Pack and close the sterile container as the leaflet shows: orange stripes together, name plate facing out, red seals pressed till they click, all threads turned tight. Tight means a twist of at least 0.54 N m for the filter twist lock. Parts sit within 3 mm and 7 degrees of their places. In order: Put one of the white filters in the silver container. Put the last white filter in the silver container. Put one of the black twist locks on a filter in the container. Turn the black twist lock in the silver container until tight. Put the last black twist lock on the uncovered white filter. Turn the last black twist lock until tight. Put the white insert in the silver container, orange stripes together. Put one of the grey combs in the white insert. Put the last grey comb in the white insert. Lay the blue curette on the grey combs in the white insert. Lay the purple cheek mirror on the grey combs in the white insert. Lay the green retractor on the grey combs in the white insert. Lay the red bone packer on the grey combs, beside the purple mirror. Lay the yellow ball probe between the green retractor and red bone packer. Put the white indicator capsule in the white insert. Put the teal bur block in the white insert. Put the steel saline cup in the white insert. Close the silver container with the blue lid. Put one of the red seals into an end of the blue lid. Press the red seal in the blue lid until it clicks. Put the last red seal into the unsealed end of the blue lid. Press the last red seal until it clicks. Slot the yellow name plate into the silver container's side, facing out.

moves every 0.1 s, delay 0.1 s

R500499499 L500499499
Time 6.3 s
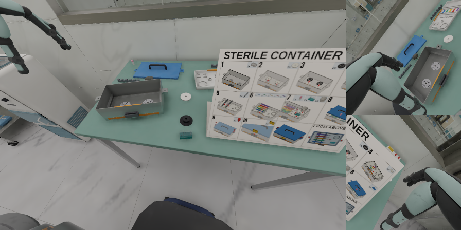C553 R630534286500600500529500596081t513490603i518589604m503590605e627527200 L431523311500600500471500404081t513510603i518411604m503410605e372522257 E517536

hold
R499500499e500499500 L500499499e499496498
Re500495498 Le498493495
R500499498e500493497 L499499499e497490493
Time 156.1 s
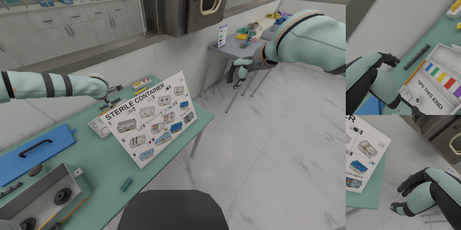C552 R555565338500600500475500597023t513521605i518557606m504557606e620533271 L412615358500600500574500432081t513522597i518399597m503399598e391535288 E500544

L496537500
L499525499
L500512499
hold
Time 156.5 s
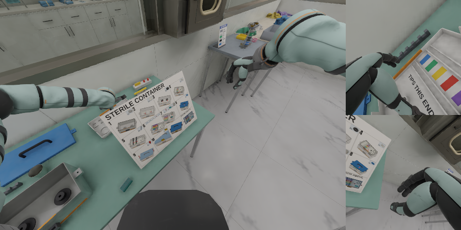C552 R555565338500600500475500597023t513521605i518557606m504557606e620533271 L410632359501600500579500438081t513522597i518399597m503399598e395545292 E500544

hold
R500499499
L500500499
L500508499499500501500
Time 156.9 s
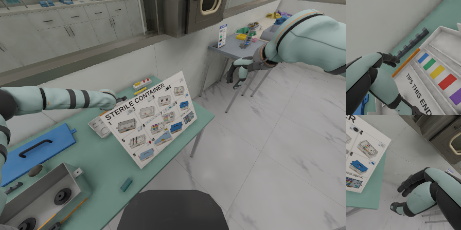C552 R555565338500600500475500597023t513521605i518557606m504557606e620533271 L410633360500600501579500438081t513522597i518399597m503399598e395546292 E500544

L500516499
L500517499
L500514499e507509505
L500511498
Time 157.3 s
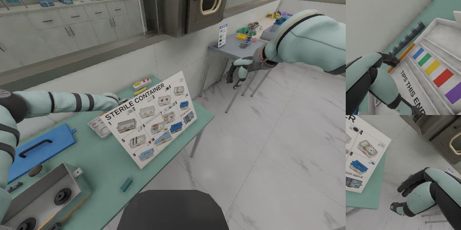C552 R555565338500600500475500597023t513521605i518557606m504557606e620533271 L410640360500600499579500438081t513522597i518399597m503399598e397550293 E500544

L501507498t500503498i500497498m500498498
L500503499t500508494i500492494m500492494
L500500499t500509493i500491493m500491493
hold
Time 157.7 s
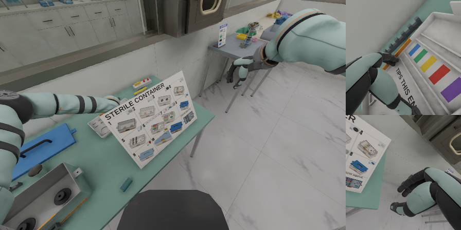C552 R555565338500600500475500597023t513521605i518557606m504557606e620533271 L410643359500600500579500438081t513526594i518394594m503395595e398552294 E500544

L500498499t500506493m500493495
Lt499508492i500496496m500493495
Lt500509491m500492495
Lt501510491i500496496m500491495
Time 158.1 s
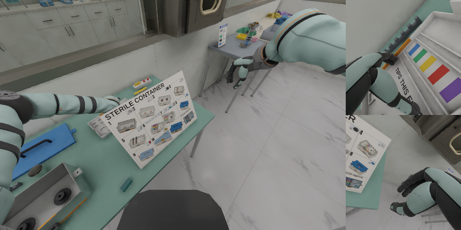C552 R555565338500600500475500597023t513521605i518557606m504557606e620533271 L410643359500600500579500438081t512525593i518392591m503394593e398552294 E500544

Lt501511490i500495497m500491495
Lt502512489i500495496m500490494
Lt502514488i500494496m500489494
Lt502515487m500488493
Lt502515486i500493495
Lt502517485m500487492
Lt502518483m500486491
Lt502519482i499492494
Lt502519481m499485490
Lt502520480i499491493m499484490
Lt503521478m499483489
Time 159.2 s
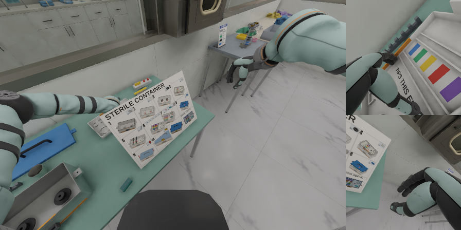C552 R555565338500600500475500597023t513521605i518557606m504557606e620533271 L410643359499600500579500438081t513525593i518392591m503393593e398552294 E500544

L500496499t503522477i500491492
L500486499t503523476i500490492m500482488
L500474499t504523474m500482487
L500463499t504524472i500489491m499481486
L501457499t504524471m499480486
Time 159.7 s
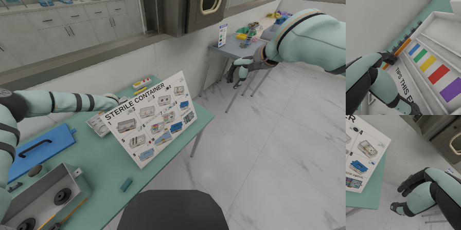C552 R555565338500600500475500597023t513521605i518557606m504557606e620533270 L410638359500600500579500438081t512525593i518392591m504393593e397549293 E500544

L501455498500499500500t505525470i499489490m499480485
L500456499t507525469i499488489m499479485
L500464499t507525469m500479484e498480495
L500473499t507525469i500486489m500478484
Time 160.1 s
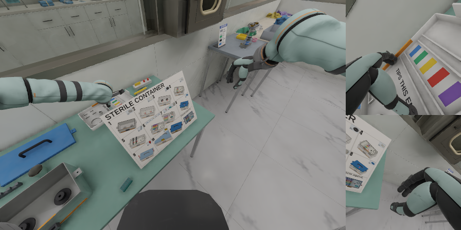C552 R555565338500600500475500597023t513521605i518557606m504557606e620533271 L410619359500600500579500439081t507526592i517393592m503393593e393538290 E500544

L500484499i501486488m500477483
Li501485487m500477482
Lt511526469i502485486
Lt511526469i502485486m500477481
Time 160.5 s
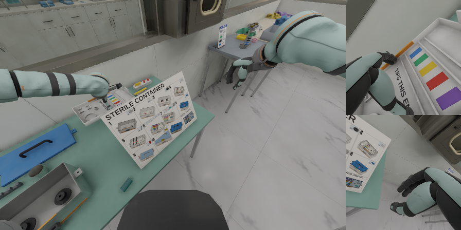C552 R555566338500600500475500597023t513521605i518557606m504557606e620534271 L410613360500600500579500439081t501525592i517393592m503392592e392534289 E500544

Lt511526469i502485486m501477481
Li502485486m501477481
Lt512527469i503485486m501477481 B499501502
B495506513
